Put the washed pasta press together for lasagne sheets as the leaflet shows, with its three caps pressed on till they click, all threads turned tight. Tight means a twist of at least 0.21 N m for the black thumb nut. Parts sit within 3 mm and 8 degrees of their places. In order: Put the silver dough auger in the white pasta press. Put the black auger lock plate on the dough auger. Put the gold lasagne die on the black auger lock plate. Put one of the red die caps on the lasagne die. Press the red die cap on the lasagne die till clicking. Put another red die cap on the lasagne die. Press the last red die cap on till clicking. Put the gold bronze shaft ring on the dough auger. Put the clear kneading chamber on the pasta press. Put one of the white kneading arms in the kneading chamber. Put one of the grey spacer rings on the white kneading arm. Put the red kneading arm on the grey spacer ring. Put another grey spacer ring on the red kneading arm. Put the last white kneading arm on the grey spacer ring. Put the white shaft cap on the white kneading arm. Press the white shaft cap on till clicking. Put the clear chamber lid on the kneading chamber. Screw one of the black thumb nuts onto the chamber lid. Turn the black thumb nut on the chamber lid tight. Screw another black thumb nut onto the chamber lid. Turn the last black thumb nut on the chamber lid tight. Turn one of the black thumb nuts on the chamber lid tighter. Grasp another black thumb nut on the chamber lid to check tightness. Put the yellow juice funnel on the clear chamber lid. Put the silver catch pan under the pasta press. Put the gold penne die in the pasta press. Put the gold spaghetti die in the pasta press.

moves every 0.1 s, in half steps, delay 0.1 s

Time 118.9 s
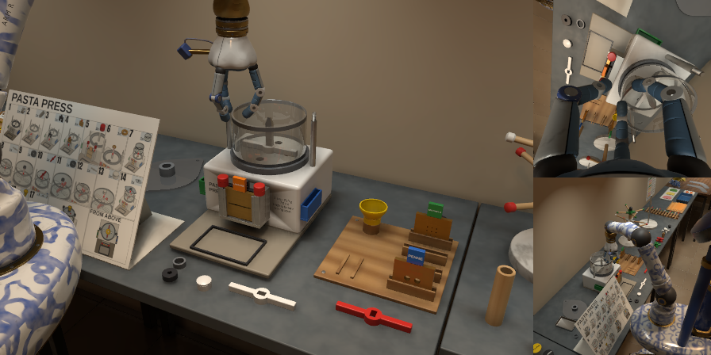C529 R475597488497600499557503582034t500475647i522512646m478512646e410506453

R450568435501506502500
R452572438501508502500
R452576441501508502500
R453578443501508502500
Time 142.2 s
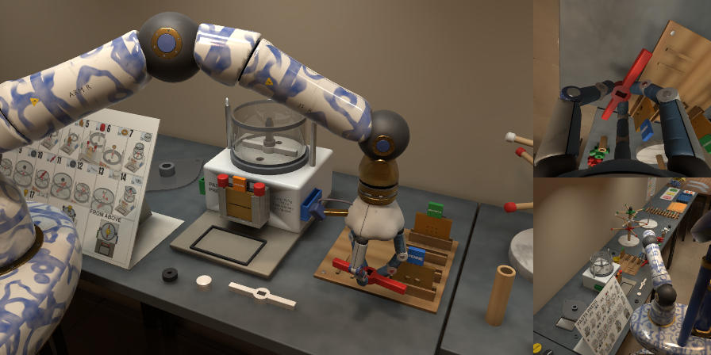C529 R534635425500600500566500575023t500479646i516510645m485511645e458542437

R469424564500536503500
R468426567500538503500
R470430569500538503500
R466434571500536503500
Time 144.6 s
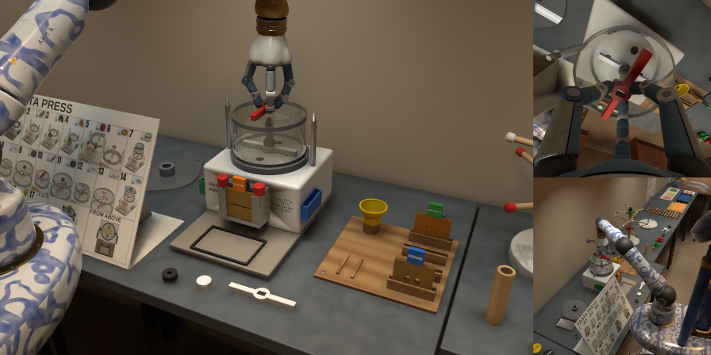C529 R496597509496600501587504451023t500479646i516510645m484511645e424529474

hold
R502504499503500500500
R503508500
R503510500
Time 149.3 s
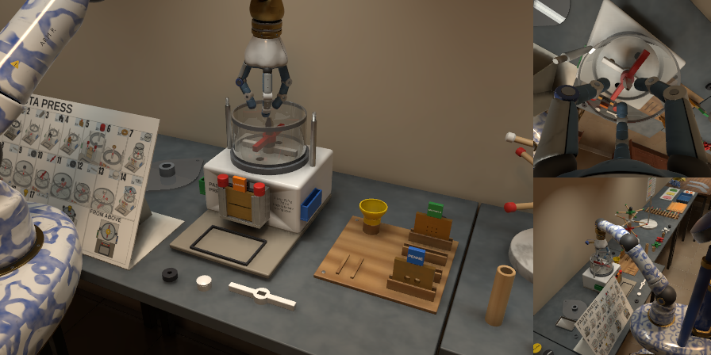C529 R492596511497600503590504458040t500472647i524514646m476514646e425523468

R402478540499482498500
R396498539500482500500
R394512536500482500500
R394524533498484501500
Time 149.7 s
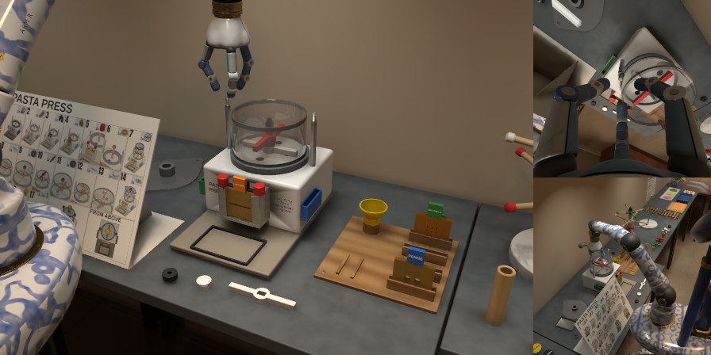C529 R472590520497600503595503470040t500472647i524514646m476514646e412515467

R395532530497484500500
R398538528500482500500
R398540525500482500500
R400544524500482500500
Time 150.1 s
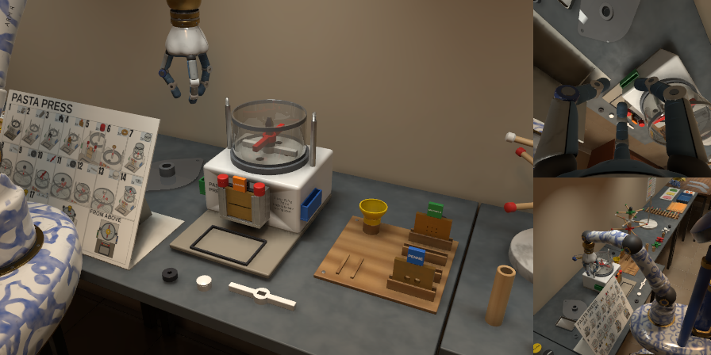C529 R450597526498600502598502482040t500472647i524514646m476514646e401511466

R401548526500482500500
R404552523500482500500
R404554523500482500500
R406556522499484498500
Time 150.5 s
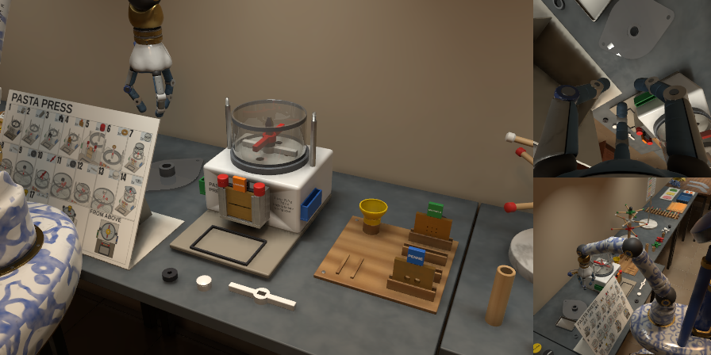C529 R427608532498600501600502497040t500472647i524514646m476514646e391510468

R407556523499484498500
R409558522500482500500
R409562522500482500500
R410562521500482500500
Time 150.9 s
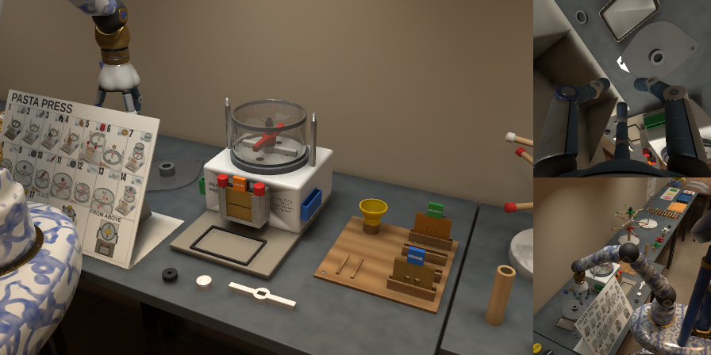C529 R407621537499600500600501509040t500472647i524514646m476514646e385514473

R411564523500482500500
R413566524500482500500
R414568523500484500500
R425564520501486502500
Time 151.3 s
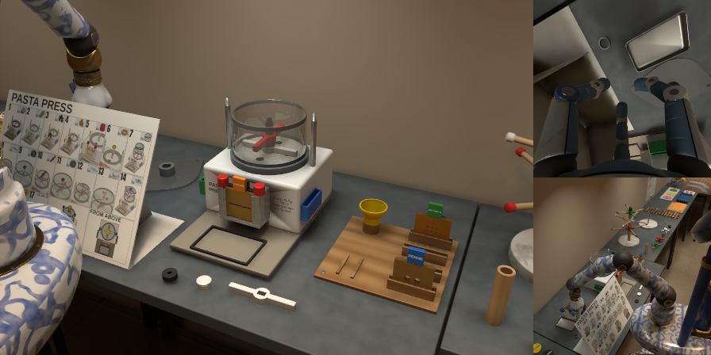C529 R389635542500600499597500522040t500472647i524514646m476514646e377522481

R438558518501488502500
R460544513
R478530507
R491514502
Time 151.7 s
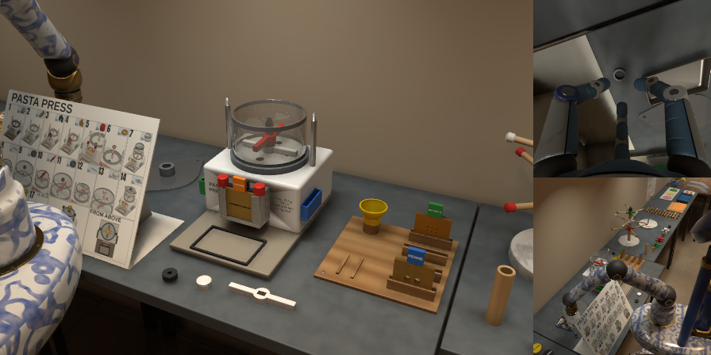C529 R377646545500600499596501529040t500472647i524514646m476514646e373528486

hold
hold
hold
hold
R500510500502498499500
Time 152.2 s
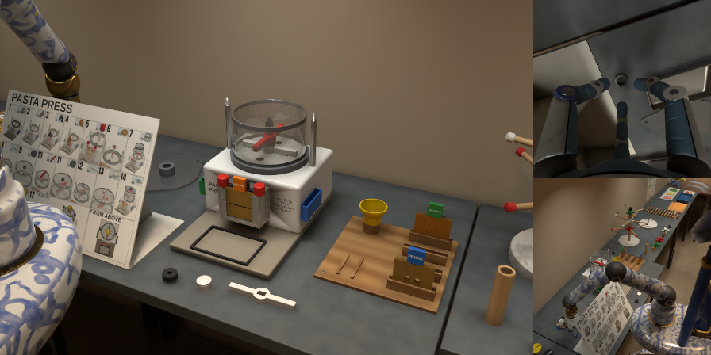C529 R376647545499600500596501529040t500472647i524514646m476514646e373528486

R500522497
R500540497
R500550497t500504499i498499500m502499500
R500544497t500506499i493496500m507496500
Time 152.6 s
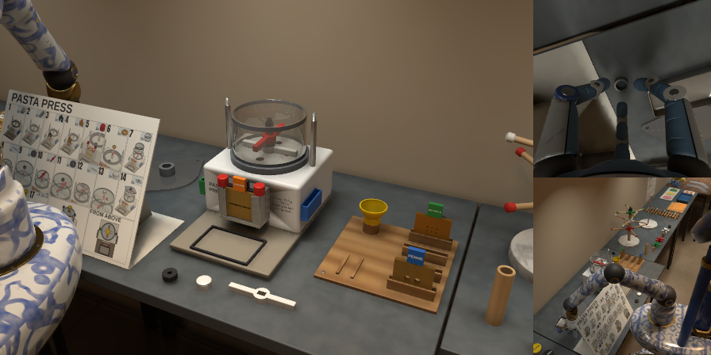C529 R377654545500600500596500529039t500472647i524514646m476514646e372533489

R502530499t500505500i491495500m509495500
R502514499t500504500i496497500m504498500
Rt500504500i496498500m504498500
Rt500505500i496498500m504498500
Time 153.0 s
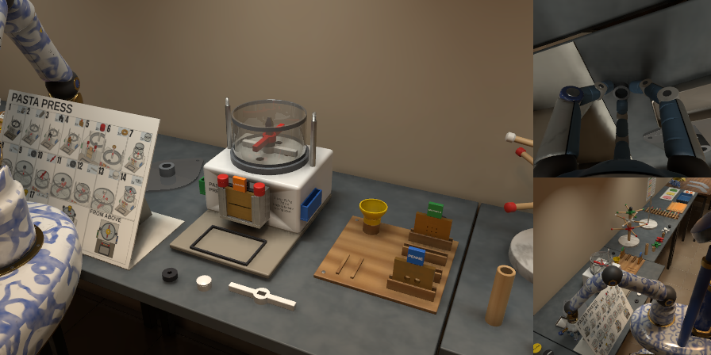C529 R377658545500600501596500529024t500479646i517510646m483510646e372535490

Rt500504500
Rt500505498i494496497m506496497
Rt500515492i481489488m519489488
Rt500524486i471483478m529483478
Rt500523487i472484480m528484480
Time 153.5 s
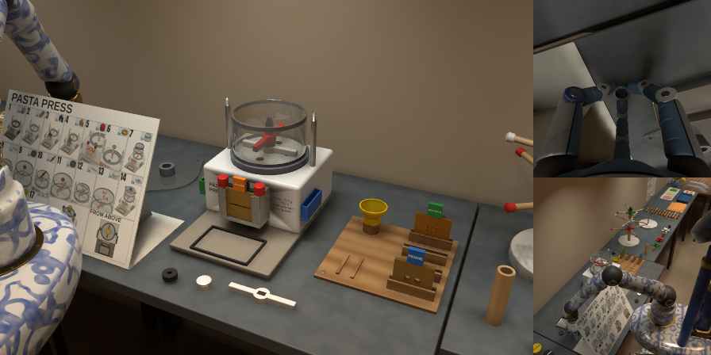C529 R376658545500600500596500530019t500482646i515509645m485509645e372535490

Rt500523486i471483478m529483478
R503496500t500524486i470482477m530482477
R501490502t500524485m530482476
R500484500t500525485i469482476m531482476
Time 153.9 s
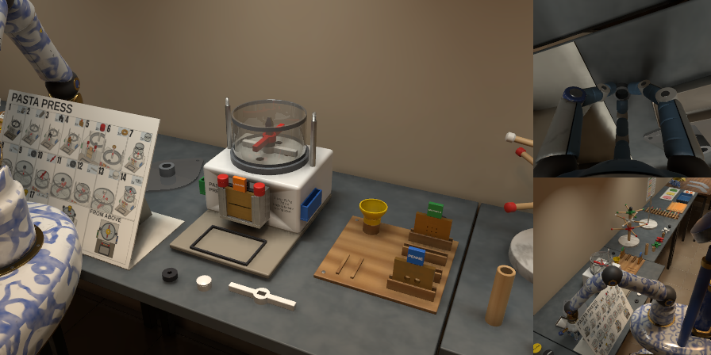C529 R377658545500600500596500529018t500482645i515509645m485509645e372535490

R500486500
Ri469481475m532481475
R500498500499498498500
hold
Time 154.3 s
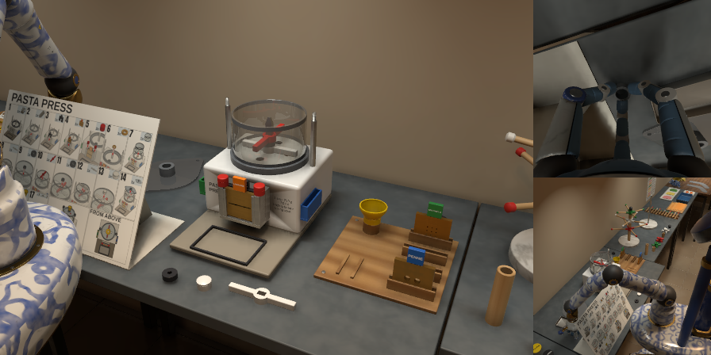C529 R377656545500600500595500530018t500483645i515509645m486509645e372533489

R500500500500500500500
R502494499
R502484499
R509464495
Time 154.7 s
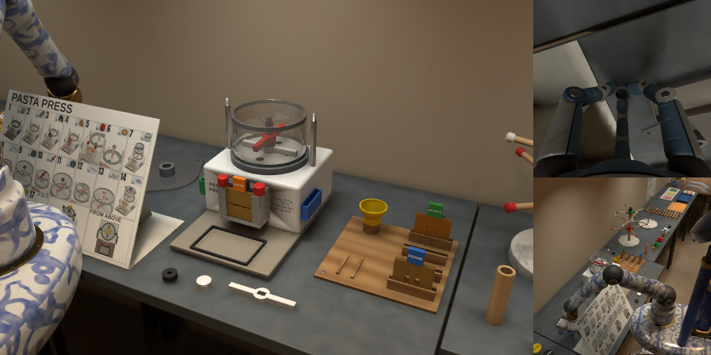C529 R377655545500600500595500530018t500483645i515509645m486509645e372533489

R523444487
R543430480
R558424473
R570426469
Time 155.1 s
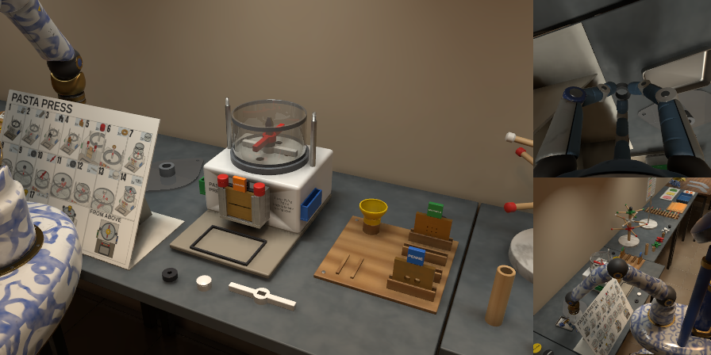C529 R385641541500600500595500530018t500483645i515509645m486509645e377522481

R578428467
R583432467
R586434467
R587438469
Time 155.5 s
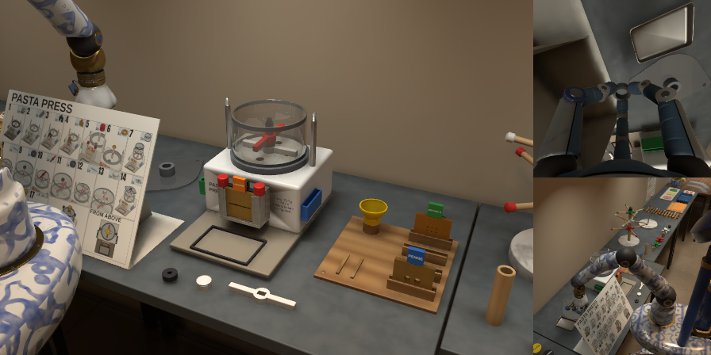C529 R402626534500600501595500530018t500483645i515509645m486509645e385513472

R587440469
R590440469
R588442470
R591444471
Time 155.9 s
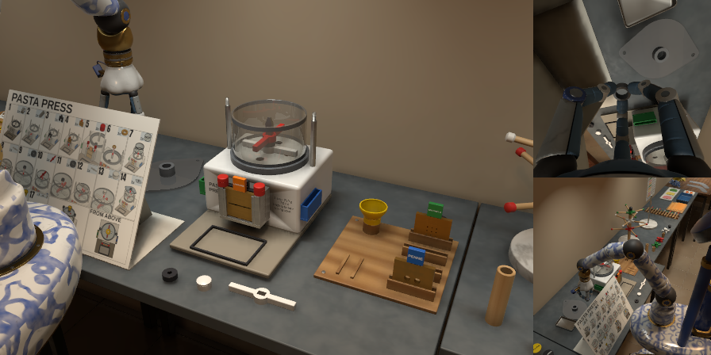C529 R418615528500600500595500530018t500483645i515509645m486509645e390509466

R594444471
R595446472
R595448475
R595450475
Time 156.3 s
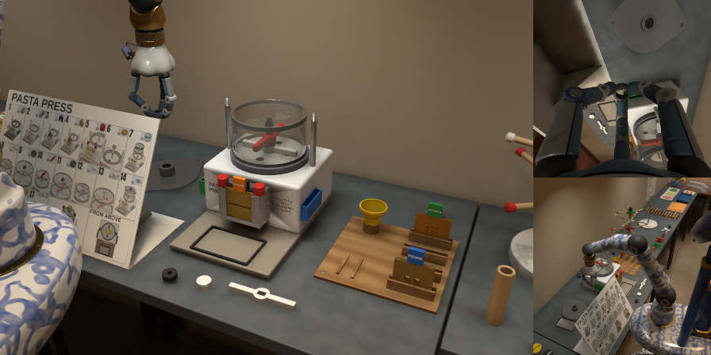C529 R440602521500600500595500530018t500483645i515509645m486509645e398506460

R597454476
R600456476
R601460478
R603464479
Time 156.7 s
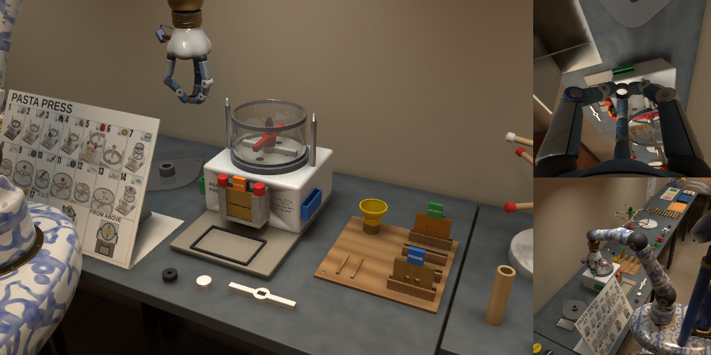C529 R458594517500600500595500530018t500483645i515509645m486509645e404508460

R604470478
R605482480
R608494480
R599512482
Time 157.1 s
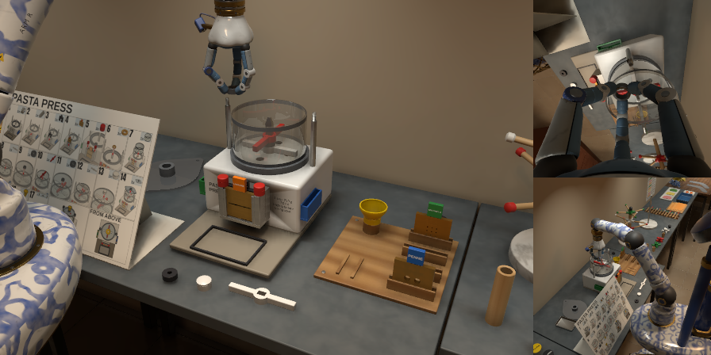C529 R480588512500600499595500530018t500483645i515509645m486509645e415513463

R582532485
R555540490
R528534496
R509522498
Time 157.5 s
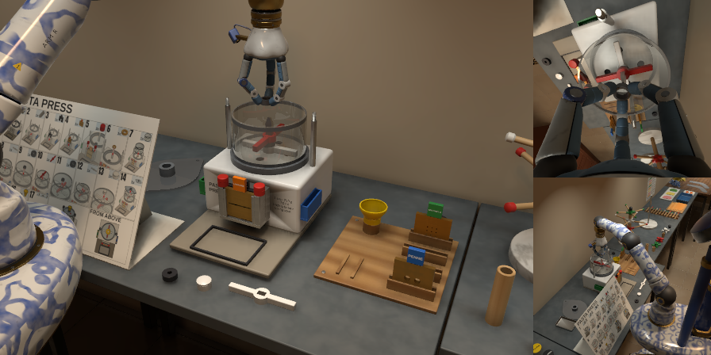C529 R496595510500600499595500530018t500483645i515509645m486509645e428524466

hold
hold
hold
R500510500500500497500
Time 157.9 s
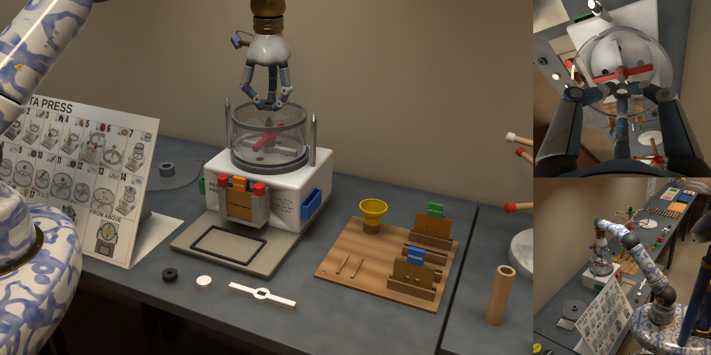C529 R496597510500600499595500530018t500483645i515509645m486509645e428524466

R498522501499500496500
R498530501
R500532500
R500536500
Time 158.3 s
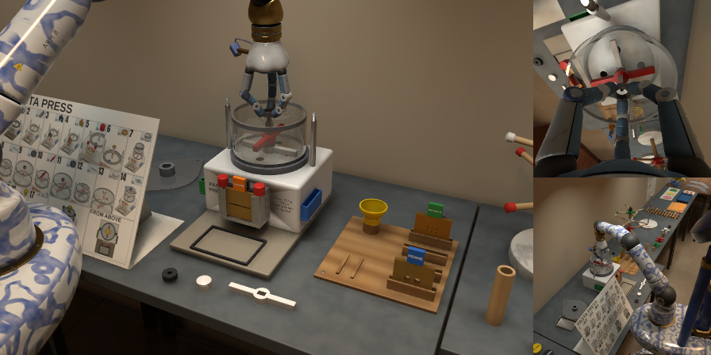C529 R496601510502600499595498530018t500483645i515509645m486509645e427524466

R500540500
R499538498
R498532501
R498518501
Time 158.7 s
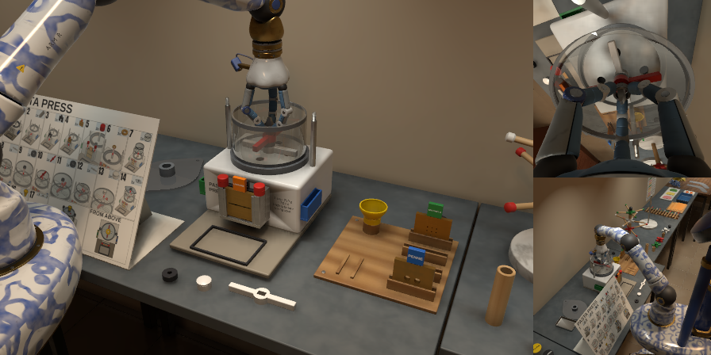C529 R496610509502600499595498530018t500483645i514509645m486509645e428526468

hold
hold
hold
Rt500513494i483490490m518490490
R500500503500498500500t500501500i499500500m501500500
